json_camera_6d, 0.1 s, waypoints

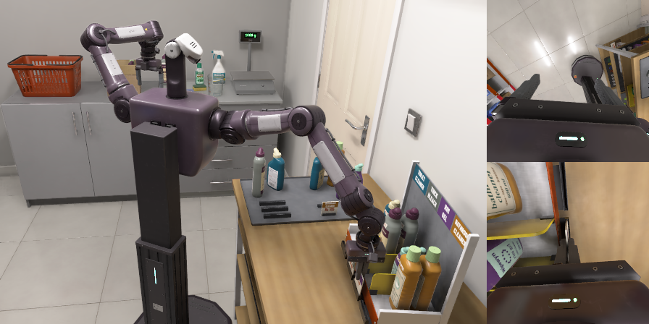R 369 359 1254, -3 89 46, -100 -4 1, 3. L -446 -373 1900, -3 89 45, 93 19 -31, 110. Base. Camera 959, 3 -89 -45
{"right": {"position": [0.369, 0.359, 1.254], "rotation": [-0.028, 0.457, -0.889, -0.999, -0.038, 0.012], "gripper": 0.003}, "left": {"position": [-0.446, -0.373, 1.900], "rotation": [0.366, -0.410, 0.836, 0.930, 0.194, -0.313], "gripper": 0.110}, "base": [0.000, 0.000, 0.000]}

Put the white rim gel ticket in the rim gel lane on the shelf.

{"right": {"position": [0.368, 0.366, 1.257], "rotation": [-0.027, 0.449, -0.893, -0.999, -0.048, 0.007], "gripper": 0.000}, "left": {"position": [-0.446, -0.373, 1.900], "rotation": [0.366, -0.411, 0.835, 0.930, 0.193, -0.313], "gripper": 0.110}, "base": [-0.001, 0.000, 0.000]}
